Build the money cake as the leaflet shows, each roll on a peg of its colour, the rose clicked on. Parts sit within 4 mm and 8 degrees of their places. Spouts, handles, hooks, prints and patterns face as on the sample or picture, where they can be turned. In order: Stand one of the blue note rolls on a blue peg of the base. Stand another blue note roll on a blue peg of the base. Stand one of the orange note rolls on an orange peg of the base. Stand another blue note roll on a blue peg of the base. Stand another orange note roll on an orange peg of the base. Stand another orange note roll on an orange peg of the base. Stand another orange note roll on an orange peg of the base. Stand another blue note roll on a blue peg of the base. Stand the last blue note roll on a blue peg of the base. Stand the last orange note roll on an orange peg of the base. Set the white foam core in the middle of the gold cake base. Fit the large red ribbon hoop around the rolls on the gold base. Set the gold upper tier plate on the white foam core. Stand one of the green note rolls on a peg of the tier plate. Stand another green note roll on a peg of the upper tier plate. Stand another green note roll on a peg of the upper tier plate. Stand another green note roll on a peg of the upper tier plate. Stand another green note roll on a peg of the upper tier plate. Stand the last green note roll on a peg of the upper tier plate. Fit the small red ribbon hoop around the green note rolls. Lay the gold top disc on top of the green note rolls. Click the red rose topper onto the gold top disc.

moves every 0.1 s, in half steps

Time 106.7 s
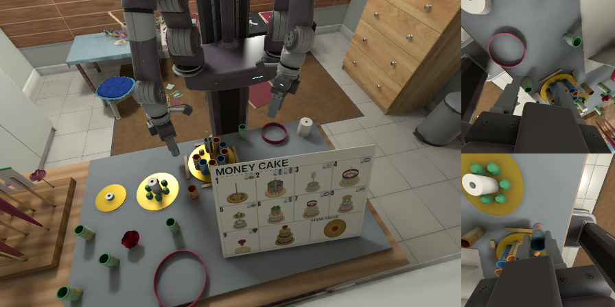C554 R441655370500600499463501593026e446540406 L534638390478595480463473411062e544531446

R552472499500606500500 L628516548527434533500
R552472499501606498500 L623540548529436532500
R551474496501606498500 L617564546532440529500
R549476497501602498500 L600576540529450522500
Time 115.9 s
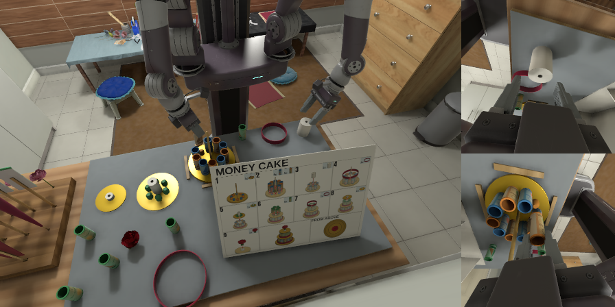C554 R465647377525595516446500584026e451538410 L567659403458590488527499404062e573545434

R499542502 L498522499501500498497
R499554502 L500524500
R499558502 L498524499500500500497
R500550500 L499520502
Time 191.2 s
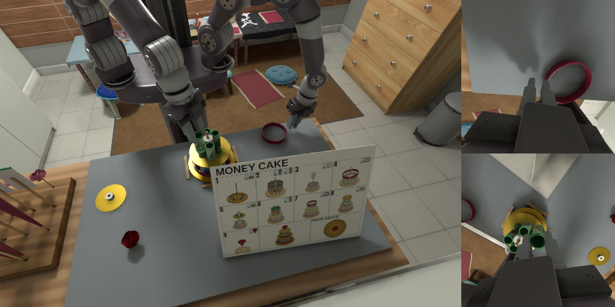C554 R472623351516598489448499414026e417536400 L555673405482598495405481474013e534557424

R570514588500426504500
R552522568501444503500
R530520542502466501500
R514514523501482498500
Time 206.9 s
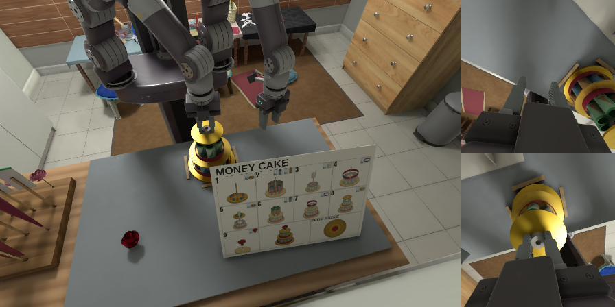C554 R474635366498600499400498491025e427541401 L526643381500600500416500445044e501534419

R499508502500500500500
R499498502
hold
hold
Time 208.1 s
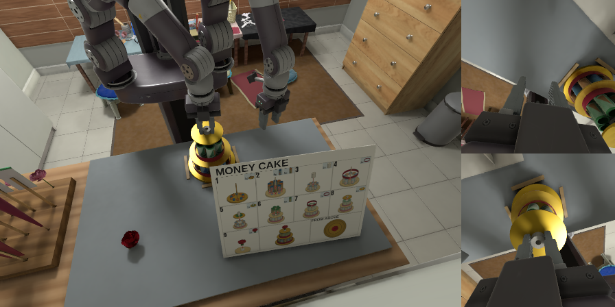C554 R474636366498600500400498491025e428541401 L526643381500600500416500445044e501534419

hold
hold
R499500502
hold
R499502502
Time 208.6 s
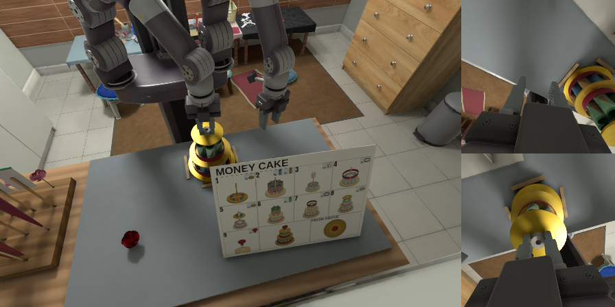C554 R474636366498600500400498491025e428542401 L526643381500600500416500445044e501534419

hold
R499502502
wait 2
R499500502
hold
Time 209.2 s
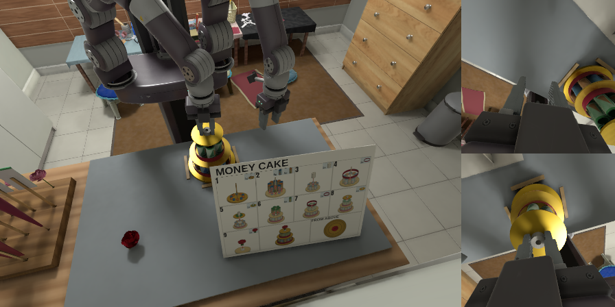C554 R474637366498600500400498491025e428542400 L526643381500600500416500445044e501534419

R499502502
hold
R499502502
hold
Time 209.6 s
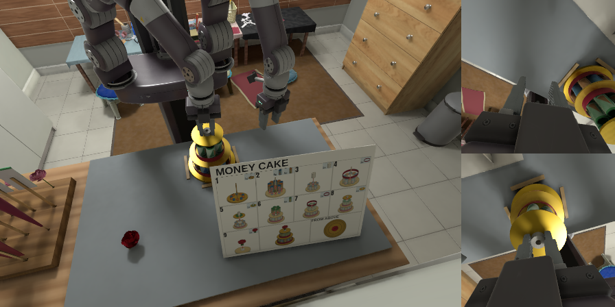C554 R474638366498600500400498491025e428542400 L526643381500600500416500445044e501534419

hold
R499500502
R499502502
hold
hold
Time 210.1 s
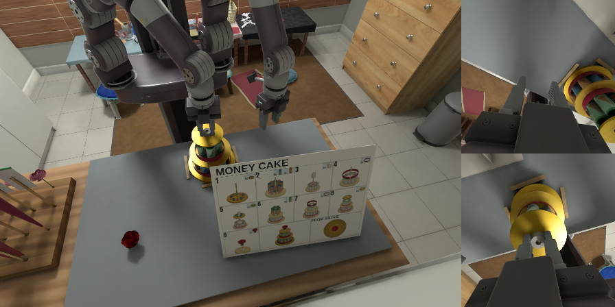C554 R474638366498600500400498491025e428542400 L526643381500600500416500445044e501534419

R499500502
R499502502
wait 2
R499500502
hold
R499502502
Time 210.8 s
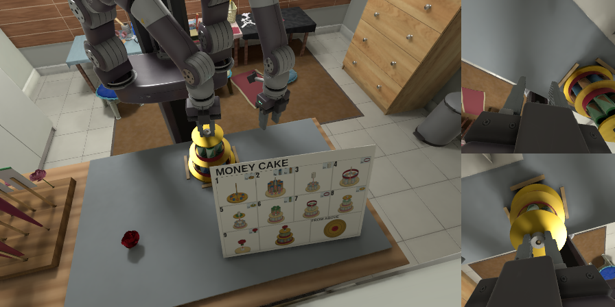C554 R474639366498600500400498491025e429543400 L526643381500600500416500445044e501534419

hold
hold
R499500502
R499502502
hold
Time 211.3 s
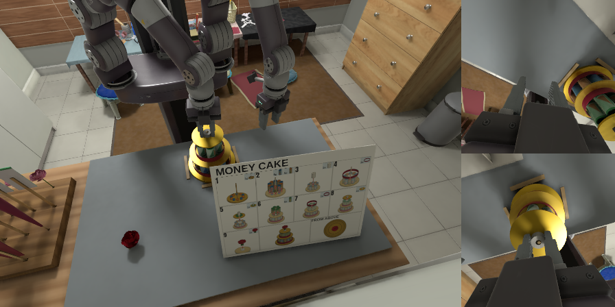C554 R474639366498600500400498491025e429543400 L526643381500600500416500445044e501534419

hold
R499500502
hold
R499502502
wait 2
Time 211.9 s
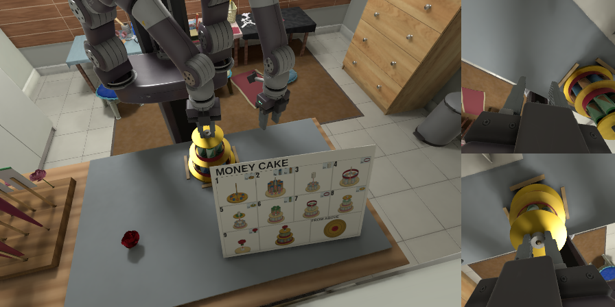C554 R474640366498600500400498491025e429543400 L526643381500600500416500445044e501534419

R499500502
R499502502
hold
hold
R499500502
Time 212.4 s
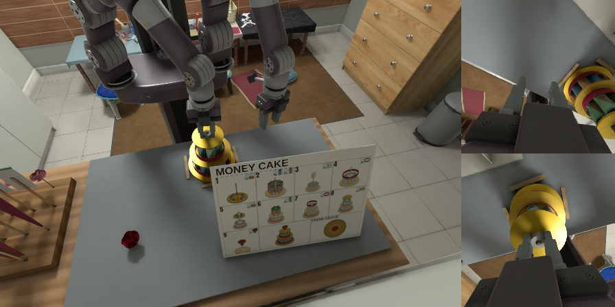C554 R474640366498600500400498491025e429543400 L526643381500600500416500445044e501534419

R499502502
hold
hold
R499500502
R499502502
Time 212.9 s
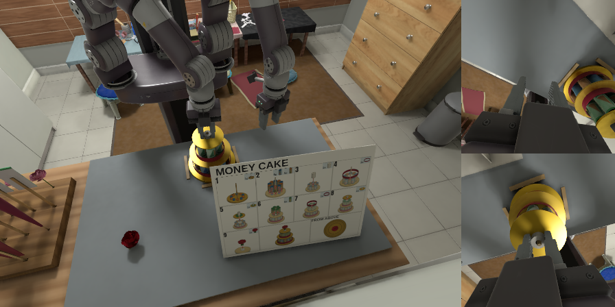C554 R474641366498600500400498491025e429544400 L526643381500600500416500445044e501534419

R499504502
hold
hold
hold
R499500502
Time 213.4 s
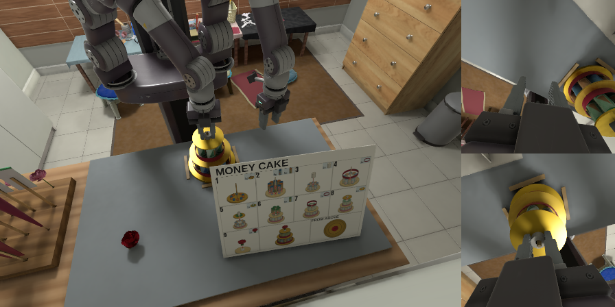C554 R474642366498600500400498491025e430544399 L526643381500600500416500445044e501534419

R499502502
R499504502
hold
hold
hold
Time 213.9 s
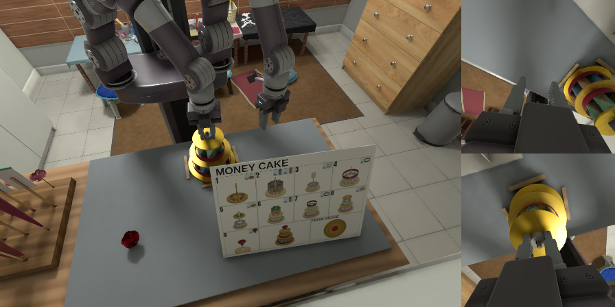C554 R474642366498600500400498491025e430544399 L526643381500600500416500445044e501534419

R499500502
R499502502
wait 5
R499502502
hold
R501502503
R502502501
R500502500
hold
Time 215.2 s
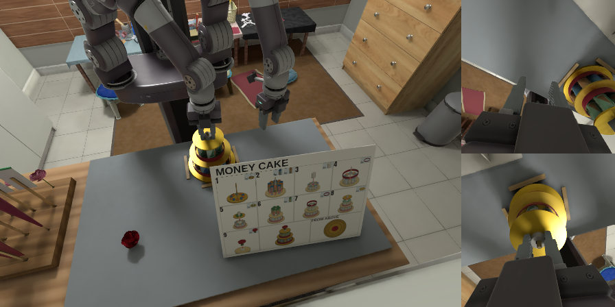C554 R474643366498600500400498491025e430544399 L526643381500600500416500445044e501534419

R501502498
R499502497
R497500498
R497500501
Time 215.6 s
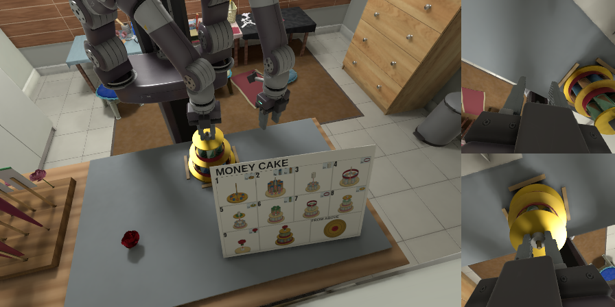C554 R473643366498600500400498491025e430544399 L526643381500600500416500445044e501534419

R502502501
hold
R499504502
R499502502
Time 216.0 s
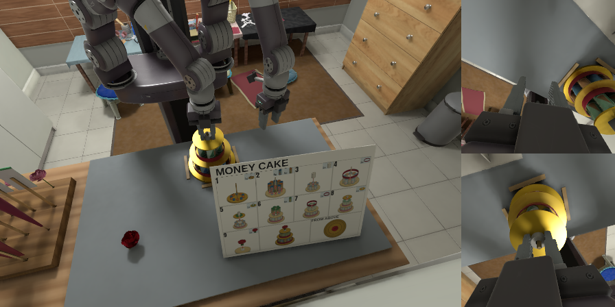C554 R474643366498600500400498491025e430544399 L526643381500600500416500446044e501534419

hold
R496502502
R495502504
R496502507
hold
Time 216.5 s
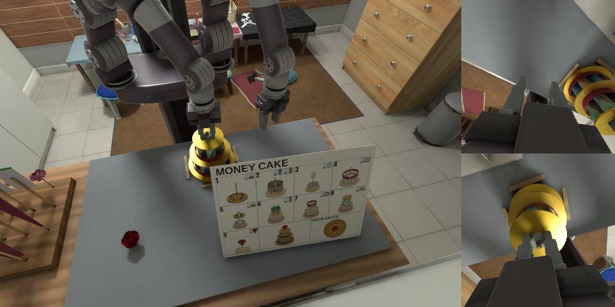C554 R473643366498600499400498491025e430544399 L526643381500600500416500445044e501534419

R499502506
hold
R500502504
R502502504
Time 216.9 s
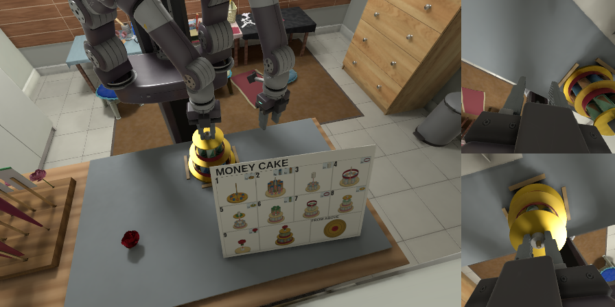C554 R474643366498600499400498491024e430544400 L526643381500600500416500446044e501534419

hold
R504504505
R504504500
R503502499
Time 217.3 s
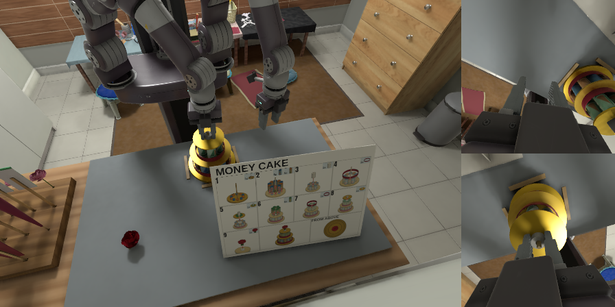C554 R474643366498600500400498491024e430544399 L526643381500600500416500446044e501534419

R501502498
hold
R498500499
R497502501
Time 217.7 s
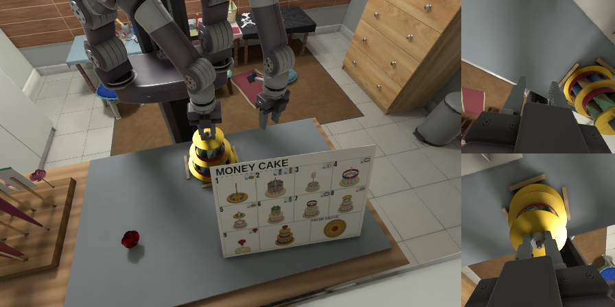C554 R474643366498600500400498491024e430545399 L526643381500600500416500445044e501534419

hold
hold
R500502500
hold
R497504501
R497502501
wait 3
R499502502
R498502499
hold
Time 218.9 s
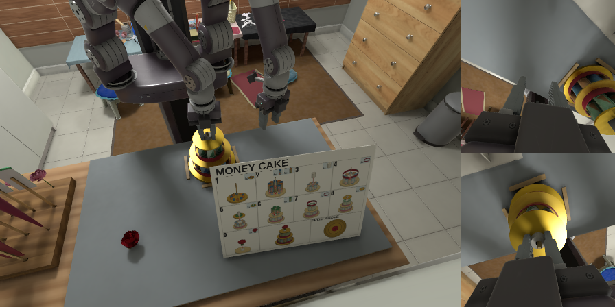C554 R474643366498600500400498491024e430545399 L526643381500600500416500445044e501534419

R497502498
R495502497
R497502498
R499502502
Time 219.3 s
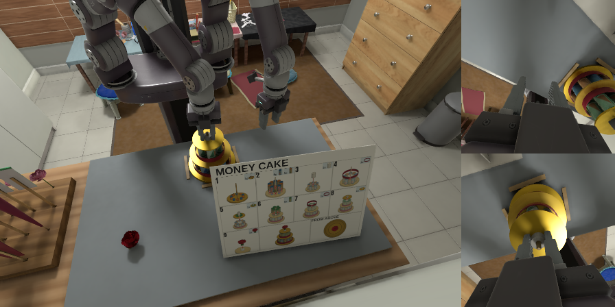C554 R473643366498600500400498491024e430545399 L526643381500600500416500445044e501534419

hold
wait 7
R497502501
hold
hold
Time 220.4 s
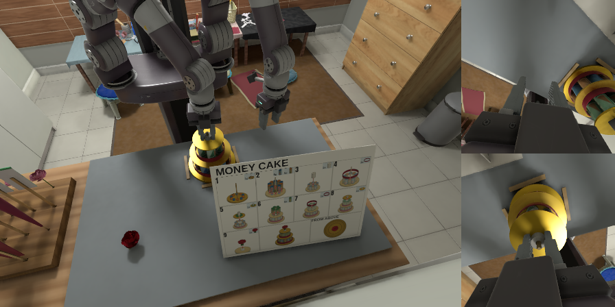C554 R474643366498600500400498491024e430544399 L526643381500600500416500445044e501534419

R501502506
R502502504
R500502500
hold
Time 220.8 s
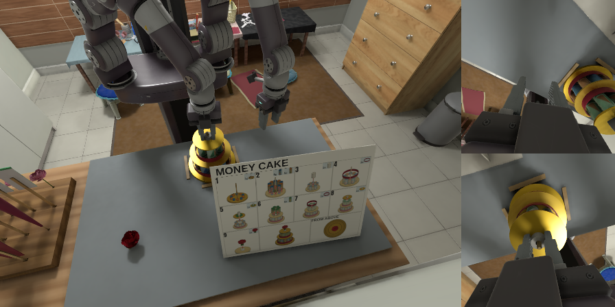C554 R474643366498600500400498491024e430545399 L526643381500600500416500446044e501534419

hold
R499502502
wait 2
R499504502
R499502502
hold
R496502502
hold
R497502501
R497502498
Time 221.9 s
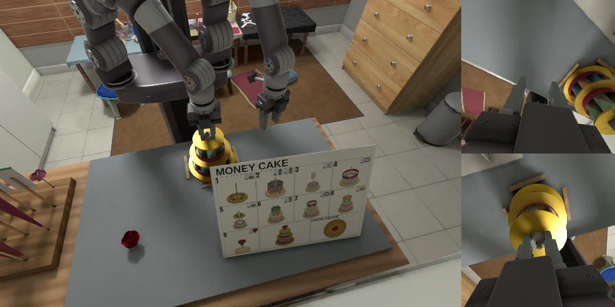C554 R474643366498600500400498491024e430544399 L526643381500600500416500445044e501534419

R495502497
R492502498
hold
R497502498
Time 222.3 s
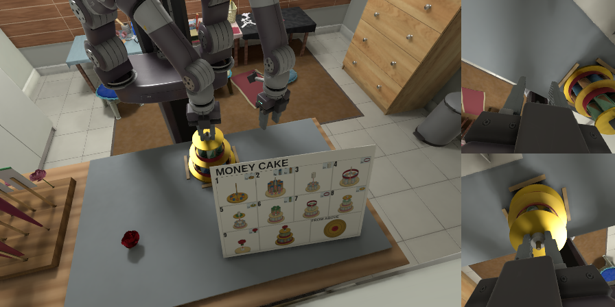C554 R473643366499600500400499491024e430544399 L527643381500600500416500445044e501534419

R498504499
hold
R497502501
hold
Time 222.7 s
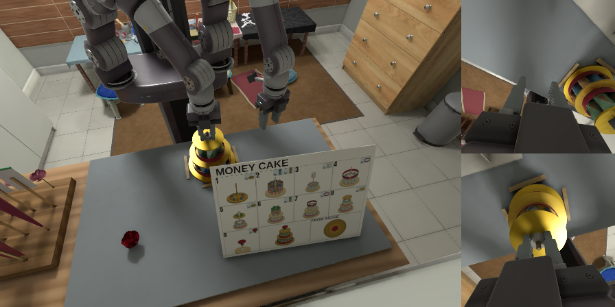C554 R473643366499600500400499491024e430545399 L526643381500600500416500446044e501534419

hold
R494502499
R491502499
R490502501
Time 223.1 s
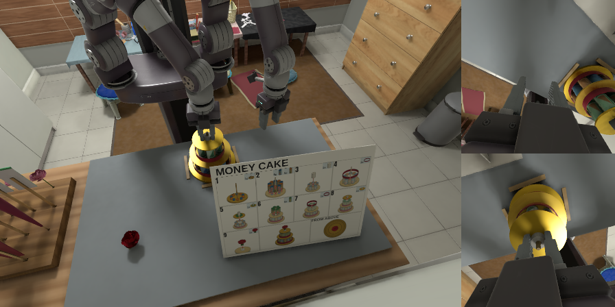C554 R473643366499600500400499491024e430544399 L527643381500600500416500445044e501534419

R491502504
R489504503
R489504503
R490504505
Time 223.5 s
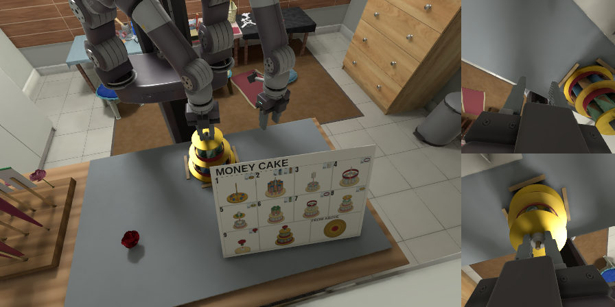C554 R473643366500600499400500491024e429544399 L527643381500600500416500445044e501534419

R490504508
hold
hold
R492504509
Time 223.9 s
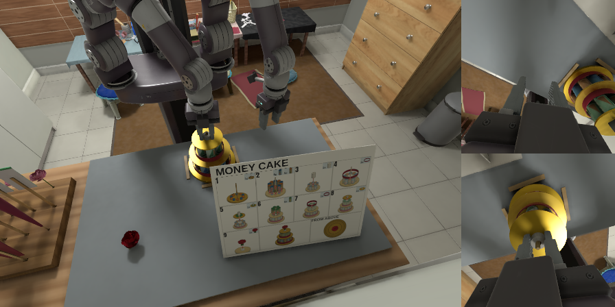C554 R473643366500600499400500491024e429543400 L527643381500600500416500446044e501534419

R494504510
R495504511
R496504510
hold
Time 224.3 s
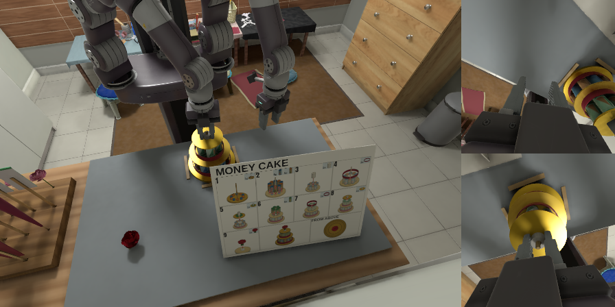C554 R473643367499600499400499491024e429543400 L526643381500600500416500446044e501534419

R499504506
R501504506
R503502507
R501502506
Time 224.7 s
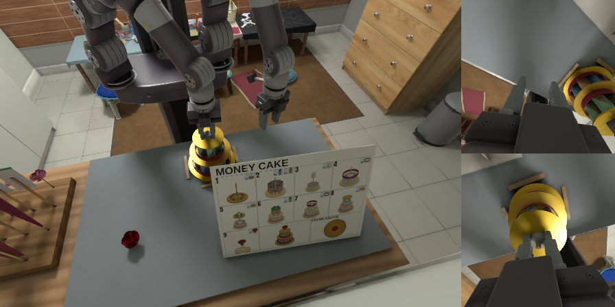C554 R474643367498600499400498491024e430544400 L526643381500600500416500445044e501534419

R502504504503500499500
R503504502
R504502500
R503502499
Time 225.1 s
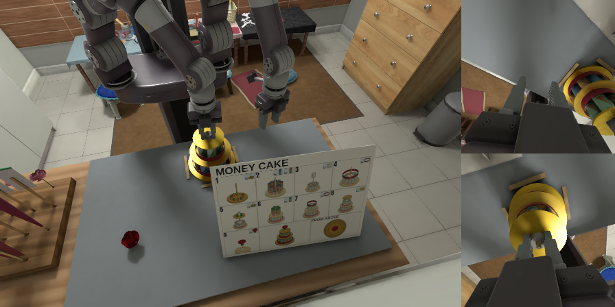C554 R474643367498600500400498491024e430544399 L526643381500600500416500446044e501534419

hold
R500502500
R497502501
R497502501
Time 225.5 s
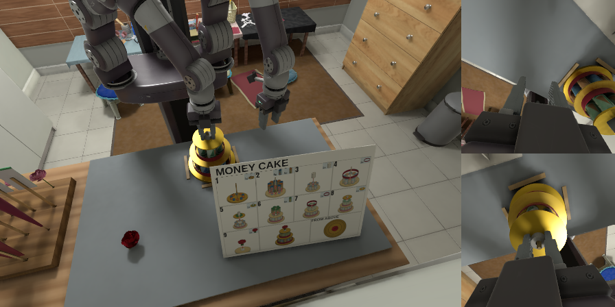C554 R474643366498600500400498491024e430544399 L526643381500600500416500445044e501534419

R499500502500502500500
hold
R499502502
R499504502
R499504502500498500500
hold
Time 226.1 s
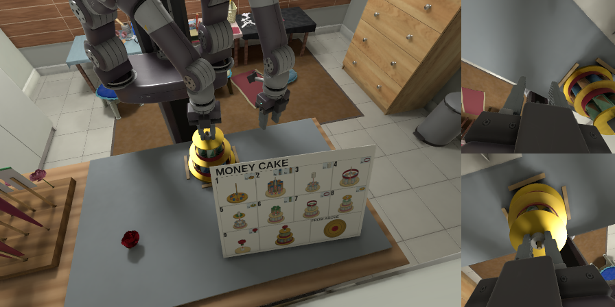C554 R474643366498600500400498492024e430544399 L526643381500600500416500445044e501534419

hold
R496502502
R496502502500500500500
R499502502
R500502500
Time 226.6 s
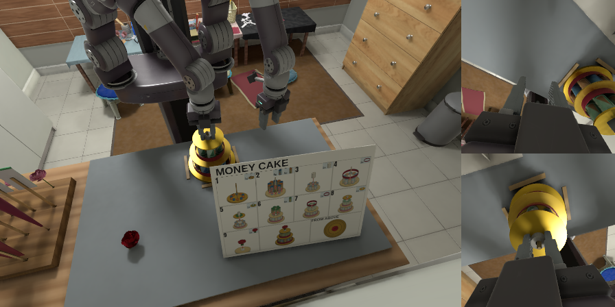C554 R474643366499600500400499491024e430544399 L526643381500600500416500445044e501534419

hold
R501502498
R502502497
R501502494
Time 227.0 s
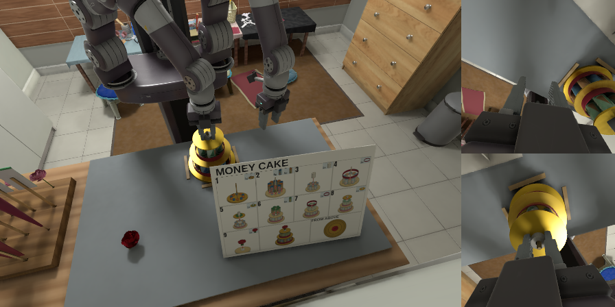C554 R474643366498600500400498491024e430545399 L526643381500600500416500446044e501534419

R501502494
R501502494
R500502493
R497504493
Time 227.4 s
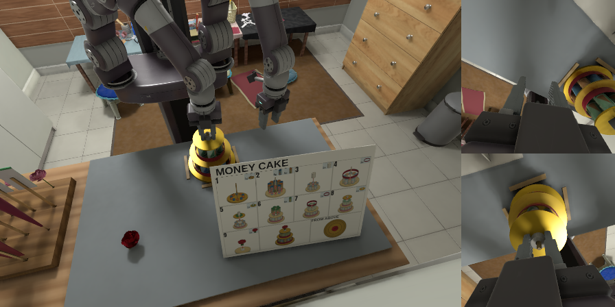C554 R474643366498600501400498491024e430545398 L526643381500600500416500445044e501534419

R495502492
hold
R496502495
R495504497
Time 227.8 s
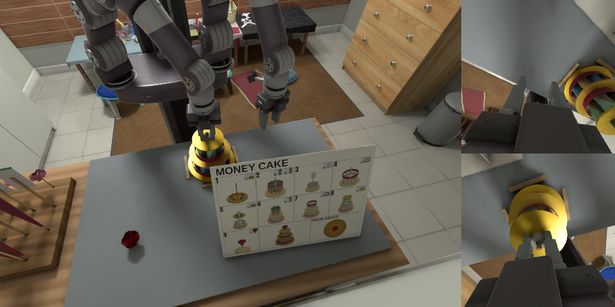C554 R473643365498600501400498491024e430545398 L526643381500600500416500445044e501534419

R495502497
R493502496
R492502498
R492502498
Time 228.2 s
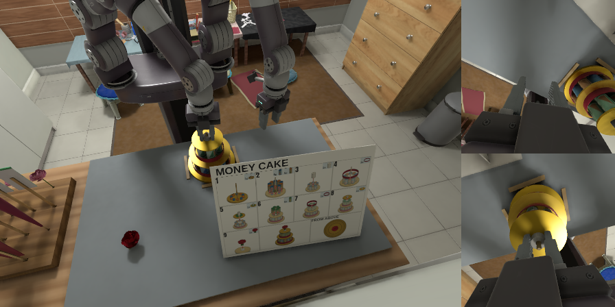C554 R473643365499600501400499491024e429544398 L527643381500600500416500445044e501534419

R491502499
R491502499
R491502499
R490502501
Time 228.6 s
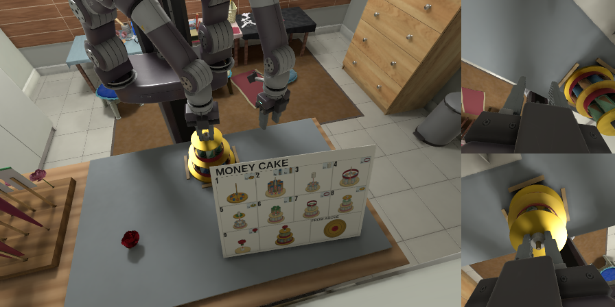C554 R472643365499600500400499491024e429544399 L527643381500600500416500445044e501534419

R491504504
hold
R492502505
R490502505
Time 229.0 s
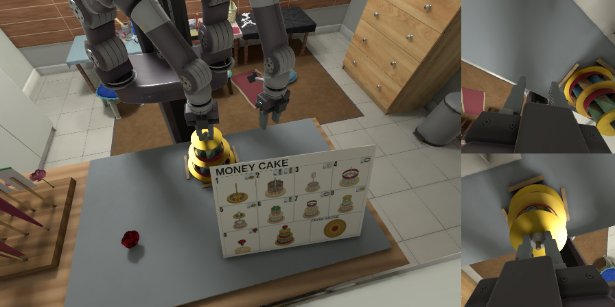C554 R472643366500600500400500491024e429544399 L527643381500600500416500445044e501534419

R490504505
R491504506
R493504507
R491504506
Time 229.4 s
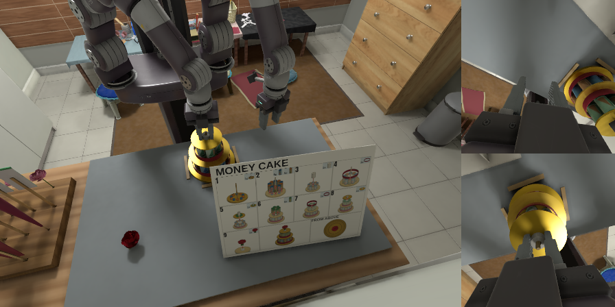C554 R472643366500600499400499491024e428543399 L527643381500600500416500445044e501534419

R491502506
R492504505
R495504504
hold
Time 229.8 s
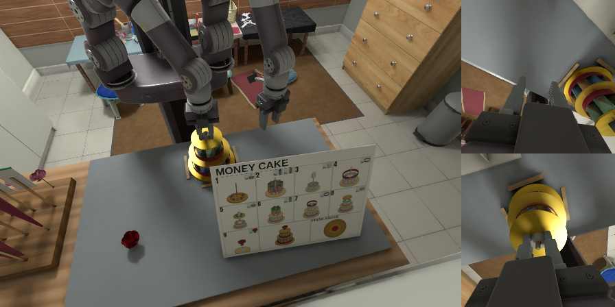C554 R472643366499600499400499491024e429543400 L526643381500600500416500445044e501534419

R495504504
hold
R493504503
R493504503
R494504501
